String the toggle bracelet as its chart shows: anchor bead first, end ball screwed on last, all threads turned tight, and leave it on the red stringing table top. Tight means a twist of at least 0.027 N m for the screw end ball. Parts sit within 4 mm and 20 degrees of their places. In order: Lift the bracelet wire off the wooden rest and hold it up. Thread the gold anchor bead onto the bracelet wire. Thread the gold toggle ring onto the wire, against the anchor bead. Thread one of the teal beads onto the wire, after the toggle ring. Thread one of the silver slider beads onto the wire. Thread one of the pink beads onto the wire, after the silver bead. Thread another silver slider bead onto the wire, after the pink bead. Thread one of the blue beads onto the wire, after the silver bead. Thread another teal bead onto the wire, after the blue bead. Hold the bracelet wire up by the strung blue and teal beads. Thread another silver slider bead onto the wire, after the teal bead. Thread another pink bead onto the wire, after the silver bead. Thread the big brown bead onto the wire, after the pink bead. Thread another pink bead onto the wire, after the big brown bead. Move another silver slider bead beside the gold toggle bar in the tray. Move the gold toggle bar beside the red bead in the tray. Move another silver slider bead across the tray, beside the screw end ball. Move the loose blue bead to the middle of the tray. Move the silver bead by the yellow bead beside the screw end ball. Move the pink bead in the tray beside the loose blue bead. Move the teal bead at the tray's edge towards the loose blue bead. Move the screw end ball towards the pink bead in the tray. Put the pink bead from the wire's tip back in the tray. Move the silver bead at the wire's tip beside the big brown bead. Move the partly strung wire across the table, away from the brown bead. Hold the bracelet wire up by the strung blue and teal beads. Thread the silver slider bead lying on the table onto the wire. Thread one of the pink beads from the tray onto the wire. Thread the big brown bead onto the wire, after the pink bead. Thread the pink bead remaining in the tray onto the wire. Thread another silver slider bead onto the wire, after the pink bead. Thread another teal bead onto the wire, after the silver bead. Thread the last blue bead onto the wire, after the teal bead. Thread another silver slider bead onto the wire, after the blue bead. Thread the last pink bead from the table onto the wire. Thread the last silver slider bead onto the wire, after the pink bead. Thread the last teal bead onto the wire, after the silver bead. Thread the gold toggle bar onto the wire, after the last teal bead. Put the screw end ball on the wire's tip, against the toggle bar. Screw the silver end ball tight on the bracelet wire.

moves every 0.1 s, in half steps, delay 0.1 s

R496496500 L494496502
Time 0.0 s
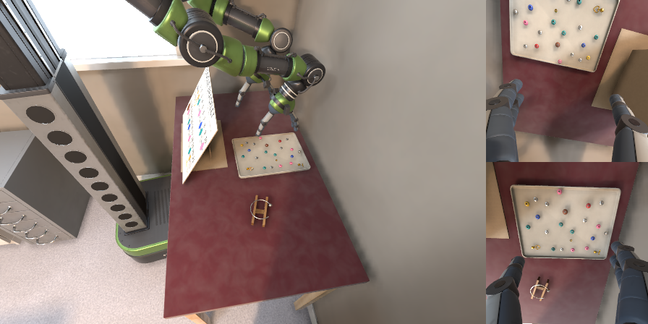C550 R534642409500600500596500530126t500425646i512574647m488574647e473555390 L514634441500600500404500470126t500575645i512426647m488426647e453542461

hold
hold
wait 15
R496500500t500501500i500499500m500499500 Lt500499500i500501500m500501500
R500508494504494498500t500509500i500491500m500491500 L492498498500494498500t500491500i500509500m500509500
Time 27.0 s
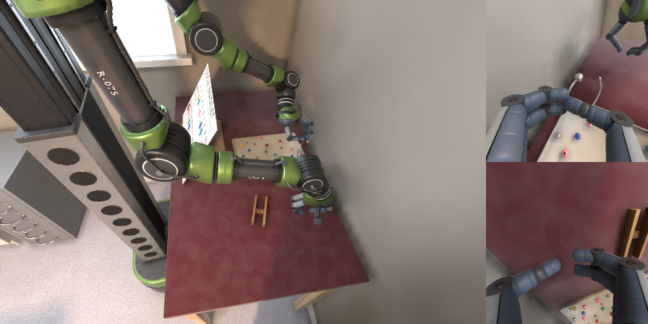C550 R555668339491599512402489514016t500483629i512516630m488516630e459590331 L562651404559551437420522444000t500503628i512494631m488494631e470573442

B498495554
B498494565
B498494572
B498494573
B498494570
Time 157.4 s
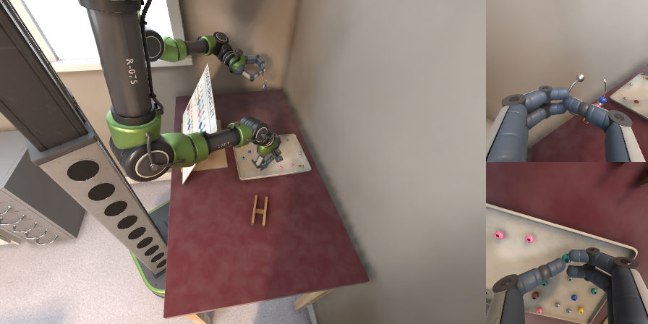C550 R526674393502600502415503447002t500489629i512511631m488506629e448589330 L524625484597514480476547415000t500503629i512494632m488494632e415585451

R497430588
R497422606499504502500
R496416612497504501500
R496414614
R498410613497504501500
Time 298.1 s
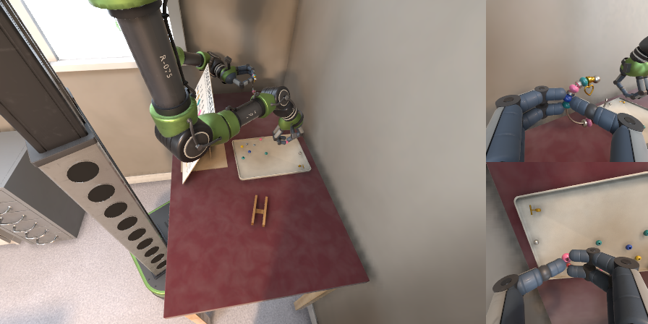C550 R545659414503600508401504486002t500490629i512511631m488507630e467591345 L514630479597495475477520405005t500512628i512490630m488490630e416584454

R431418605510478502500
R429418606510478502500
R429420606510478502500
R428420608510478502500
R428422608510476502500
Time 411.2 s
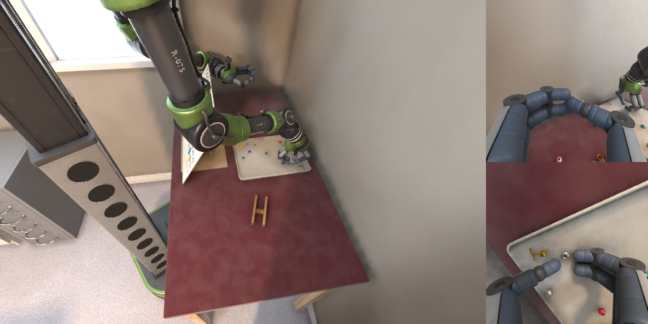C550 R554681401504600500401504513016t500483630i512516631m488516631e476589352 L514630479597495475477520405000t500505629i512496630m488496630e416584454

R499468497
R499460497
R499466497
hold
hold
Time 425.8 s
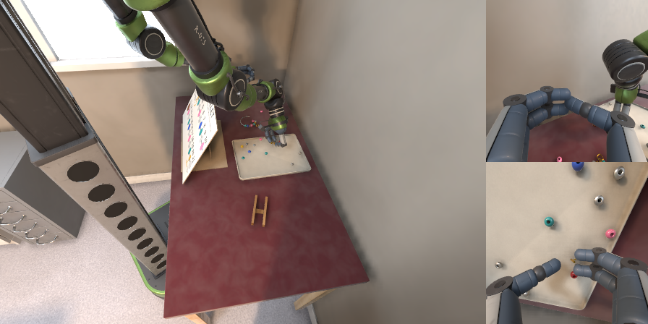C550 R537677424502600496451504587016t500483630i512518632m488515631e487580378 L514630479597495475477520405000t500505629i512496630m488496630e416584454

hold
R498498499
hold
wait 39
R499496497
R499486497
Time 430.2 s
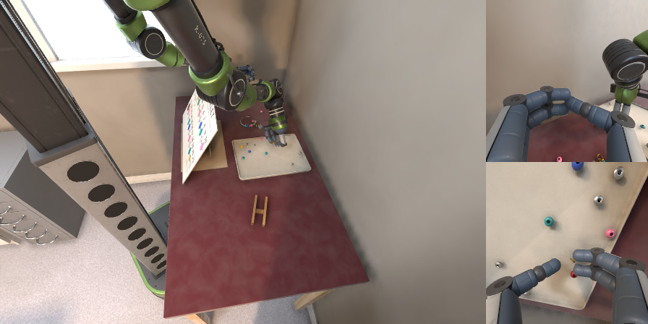C550 R537677424502600496451504587016t500483630i512516631m488515631e487580378 L514630479597495475477519405000t500505629i512496630m488496630e416584454

R499476497503502499500m500501500
R497472497509518499500
R494476493518534498500
R489480494524552498500
R483484494529564498500
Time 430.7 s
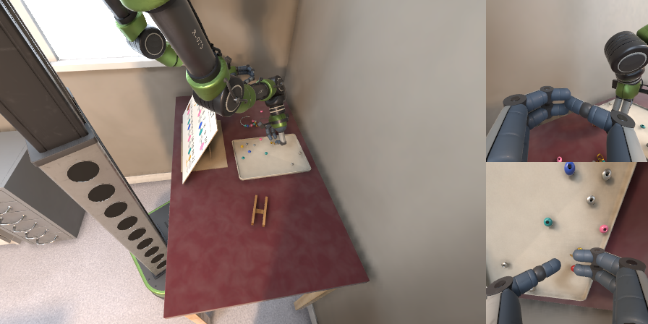C550 R537673424502600501460500592016t500483630i512516631m488516631e485582375 L514630479597495475477519405000t500505629i512496630m488496630e416584454

R478486496528572500500
R472492496526576499500
R465494496523578502500
R461498496520578503500
R457502495515580506500
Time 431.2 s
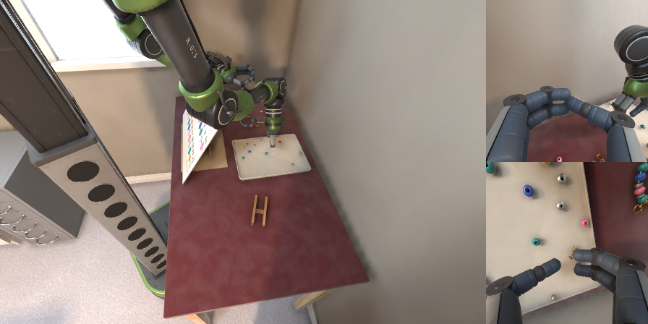C550 R533672424508598516506483598016t500483630i512516631m488516631e481585367 L514630479597495475477520405000t500505629i512496630m488496630e416584454

R455504496512580507500
R454506498510580508500
R454506498507580509500
R454508498504580512500
R456510499499580515500
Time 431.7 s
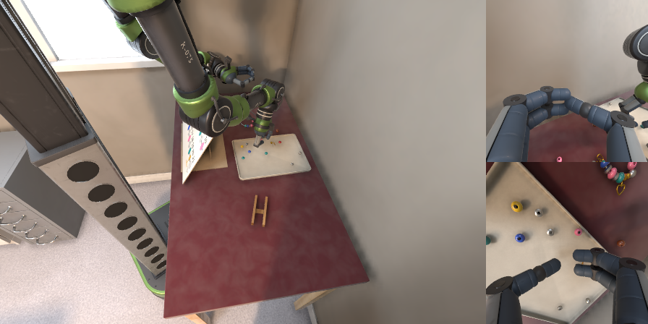C550 R524673424514597518555477580016t500483630i512516631m488516631e478587362 L514630479597495475477520405000t500505629i512496630m488496630e416584454

R460510500496578518500
R464512499492578521500
R470512500490576522500
R477512500487574523500
R485510499487564523500
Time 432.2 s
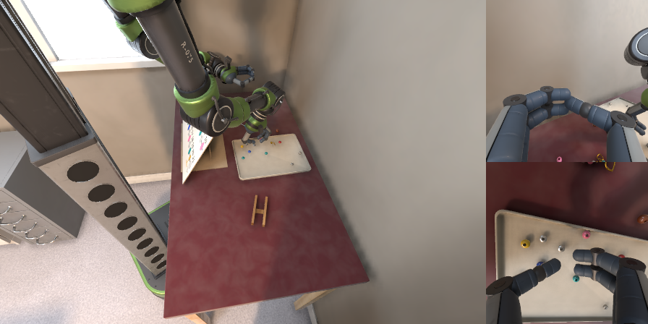C550 R517675424509599508590488542016t500483630i512516631m488516631e478587362 L514630479597495475477519405000t500505629i512496630m488496630e416584454

R492506499489550519500
R496502499493530512500
R496500499497516508500
hold
hold
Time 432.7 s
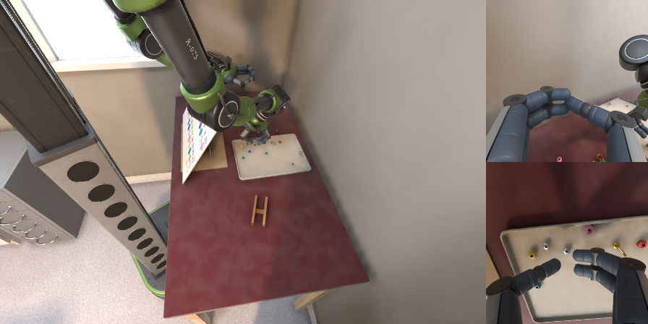C550 R516676424500600501599499517016t500483630i512516631m488516631e482586365 L514630479597495475477519405000t500505629i512496630m488496630e416584454

hold
hold
R501500498
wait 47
R499510497499500504500
R499520497498498506500
R501528498
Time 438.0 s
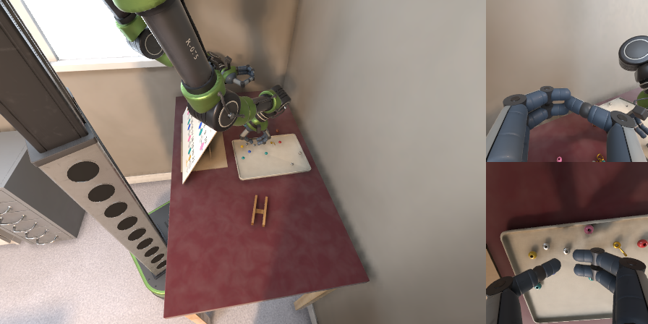C550 R516677424500600501599500517016t500483630i512516631m488516631e483585365 L514630479597495475477520405000t500505629i512496630m488496630e416584454

R501528498499500504500
R501524498
R499518497
hold
hold
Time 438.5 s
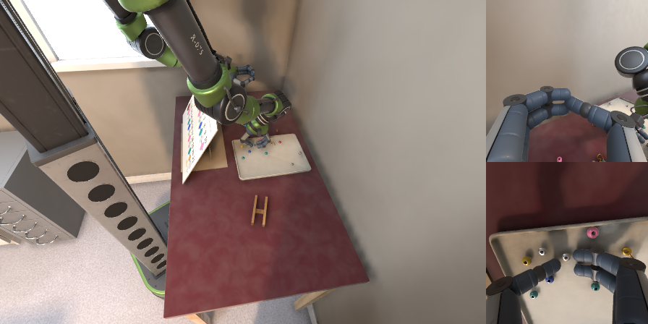C550 R516681424497600500599503517016t500483630i512516631m488516631e486583369 L514631479597495476477519405000t500505629i512496630m488496630e416584454

hold
Rt500504500i500496500m500495500
Rt500505500i500495500
Ri500495500m500495500
R499502497t500504501i500495500m500495500
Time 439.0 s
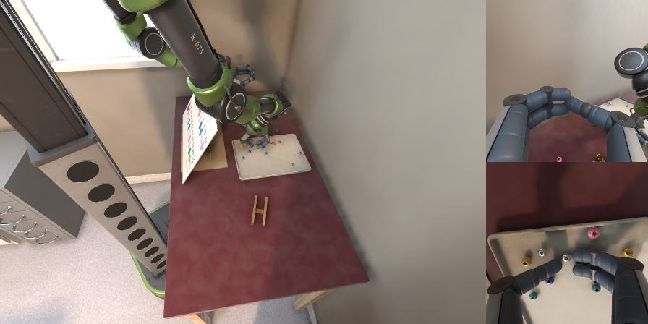C550 R516682424497600500599503517012t500485629i512515631m488514631e487583370 L514630479597495475477520405000t500505629i512496630m488496630e416584454

Rt500504501i500495500m500495500
Rt500504501i500495500m500495500
Rt500499501i500500499m500495500
Rt500501499i500498498m500499499
Rt500502498i500497498
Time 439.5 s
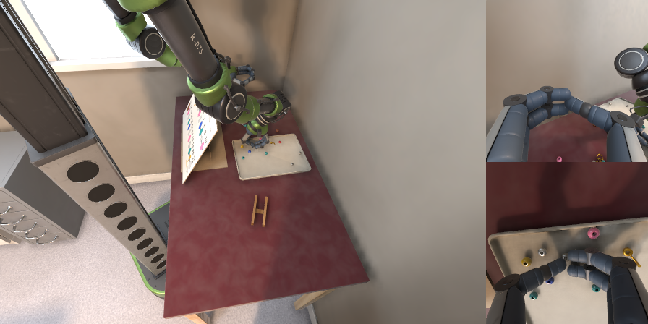C550 R516682424497600500599503517000t500490630i512510632m488506631e487583370 L514630479597495475477520405000t500505629i512496630m488496630e416584454

hold
Rt500503499i500496498m500499499
R497496497
R497488497
R497480497
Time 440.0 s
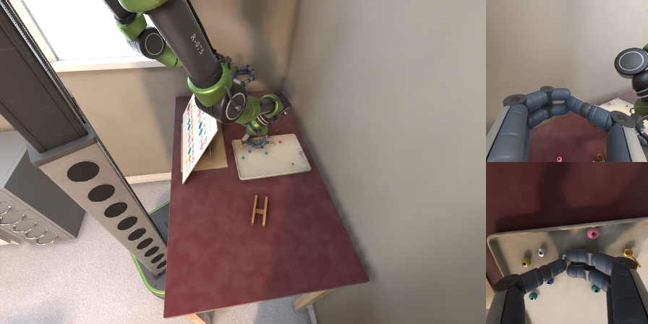C550 R516682424497600500599503517000t500491628i512510631m488506629e487583370 L514630479597495475477520405000t500505629i512496630m488496630e416584454

R498472499
R498464499
R499462497
R499468497
hold
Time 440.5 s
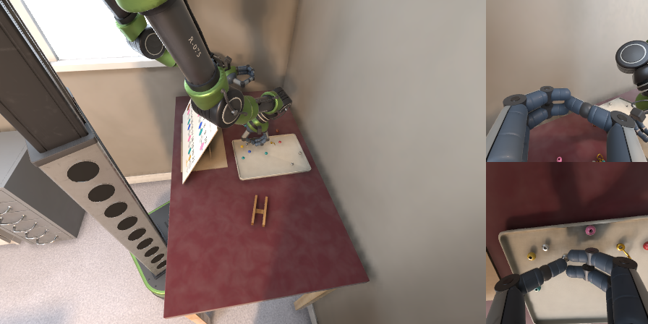C550 R516677424497600500599503517000t500491629i512510631m488505629e484585367 L514630479597495475477520405000t500505629i512496630m488496630e416584454

hold
hold
hold
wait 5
R499496497501492496500
R501494496505484491500
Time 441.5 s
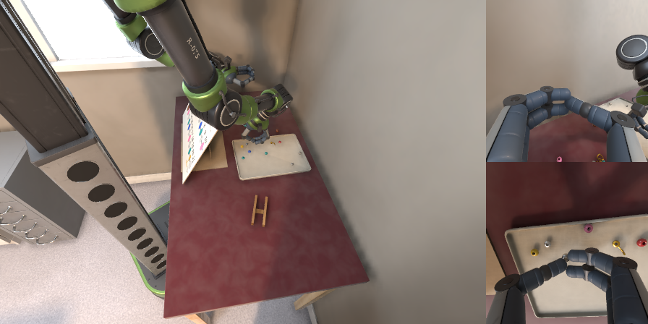C550 R516675424497600500599503517000t500491629i512510631m488505629e484585366 L514630479597495475477520405000t500505629i512496630m488496630e416584454

R507492494507474486500
R512490490511466483500
R522490487510460480500
R530490483509456482500
R539492480507454481500
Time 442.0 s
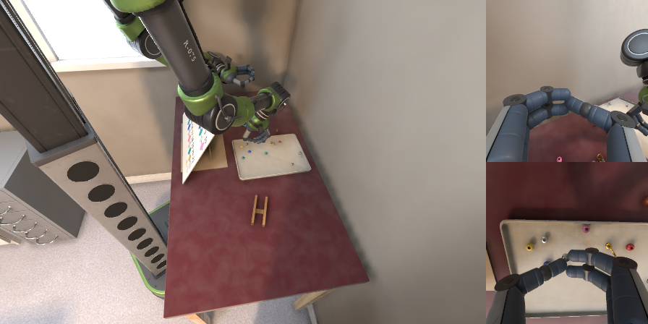C550 R518674423505600505594494532000t500491629i512510631m488505629e480587363 L514630479597495475477520405000t500505629i512496630m488496630e416584454

R546494479506452483500
R551498476504452484500
R557498474503452486500
R559498473500452487500
R562500472500450489500
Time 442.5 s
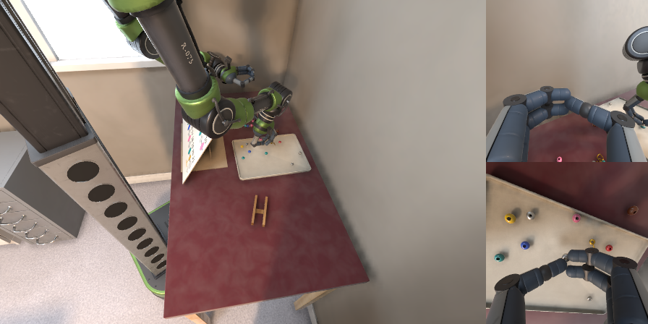C550 R527673419513598512579483559000t500491629i512510631m488505629e480587361 L514630479597495475477519405000t500505629i512496630m488496630e416584454

R562500472497450490500
R564502472496450492500
R564504472495450492500
R564504472494450493500
R561504474491450495500
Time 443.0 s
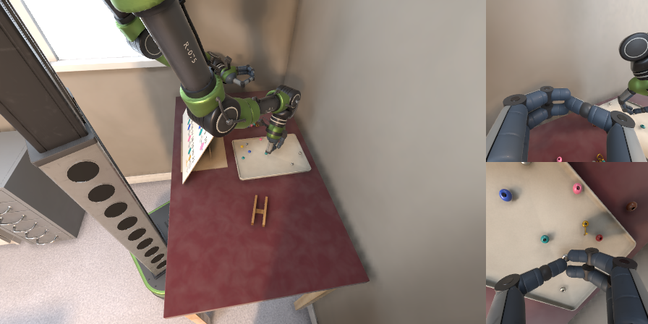C550 R539673414514598516554479581000t500491629i512510631m488505629e483586362 L514630479597495475477520405000t500505629i512496630m488496630e416584454

R559506473491450497500
R556506476490450498500
R553506477487452500500
R548506479487452500500
R543508482485452501500
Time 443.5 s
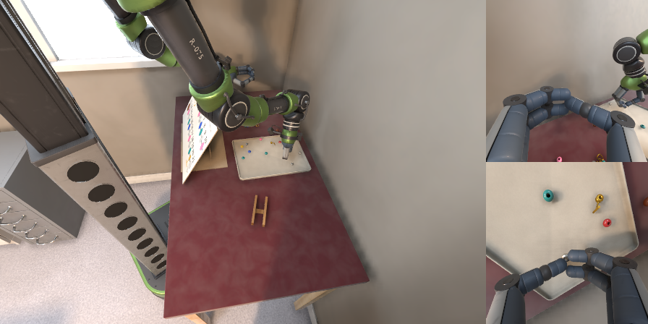C550 R550675410511598514524483596000t500491629i512510631m488505629e489584365 L514630479597495475477520405000t500505629i512496630m488496630e416584454

R540508483484452503500t500501500i500495497
R535510485483452505500
R529510490482454504500
R522512491481454506500
R515512495481458506500
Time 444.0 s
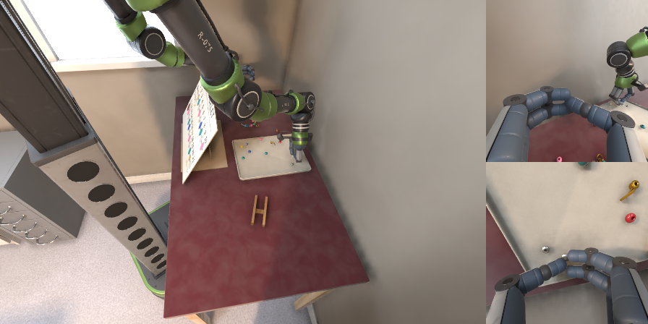C550 R558677407505600507493494600000t500491629i512509631m488505629e496580370 L514630479597495476477520405000t500505629i512496630m488496630e416584454

R510512495483462506500
R505514498488472504500
R501516498493484502500
R499516497
R497514497i500497498
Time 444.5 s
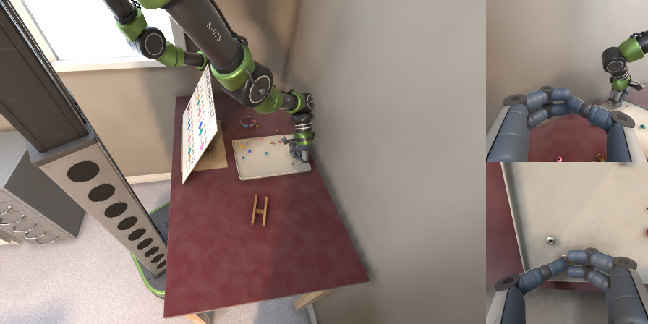C550 R560680406501600497471503596000t500491629i512509631m488505629e502574377 L514631479597495476477519405000t500505629i512496630m488496630e416584454

Rt500501500i500499500
Rt500499500i500501500m500501500
Rt500497500i500502500m500503500
Rt500496500i500504500m500504500
Rt500495500i500505500m500505500
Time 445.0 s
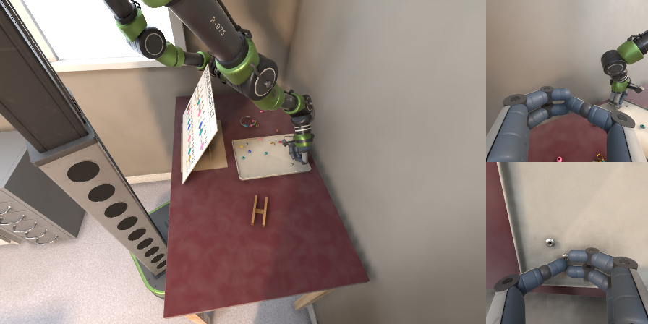C550 R560682406501600497470503595001t500490629i512510631m488506629e505572379 L514630479597495475477520405000t500505629i512496630m488496630e416584454

R498498499t500493501i500507500m500508501
Rt500493501i500507500
Rt500493501i500506500m500505501
Ri500502500
Ri500499500
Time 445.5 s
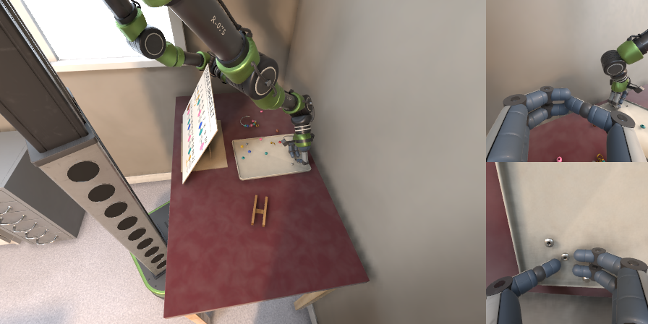C550 R560682406501600497470503595017t500482629i512518631m488515630e505571380 L514630479597495475477520405000t500505629i512496630m488496630e416584454

R497492497t500499500i500499500
R497482497t500503499i500498499m500498499
R499468497t500505498i500498499
R499458497
R497464497t500500501i500499501m500502501
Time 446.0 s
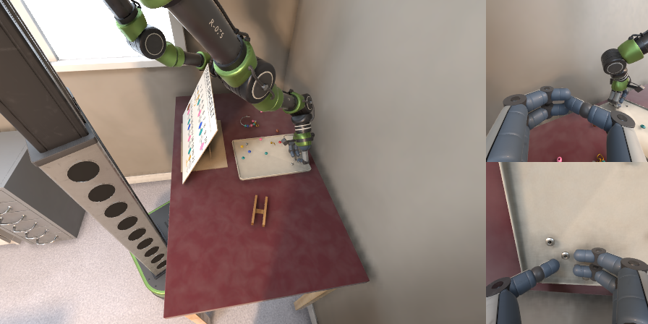C550 R560680406501600497470503595016t500482628i512517630m488514630e503574377 L514631479597495475477520405000t500505629i512496630m488496630e416584454

hold
hold
hold
hold
hold
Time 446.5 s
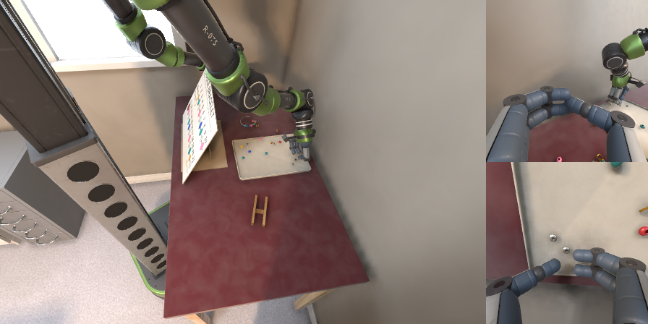C550 R560676406501600497470503595016t500483629i512516631m488516631e499577374 L514630479597495475477520405000t500505629i512496630m488496630e416584454

hold
hold
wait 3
R496494499505512498500t500499500i500501500m500501500
R494490498513524494500
R484486498522542491500
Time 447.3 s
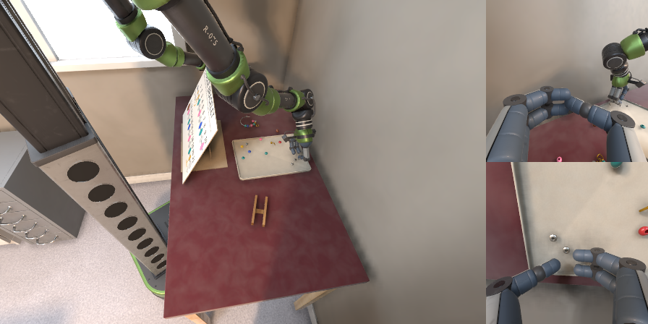C550 R560676406501600497471503596017t500483629i512516631m488516631e499577374 L514631479597495475477519405000t500505629i512496630m488496630e416584454

R471484498528556489500
R455482500529568490500
R441484504529574491500
R429486508527576495500
R417488510524576498500
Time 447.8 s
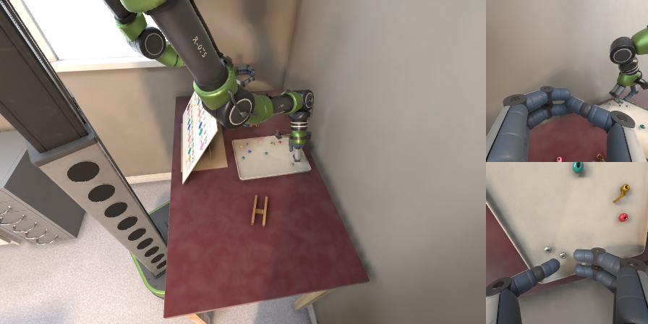C550 R555673406510599511506488599018t500482629i512517631m488517631e490584365 L514630479597495475477520405000t500505629i512496630m488496630e416584454

R409492511522578499500
R400494512518578503500
R394496514515580506500
R390498515511580510500
R392502515508580514500
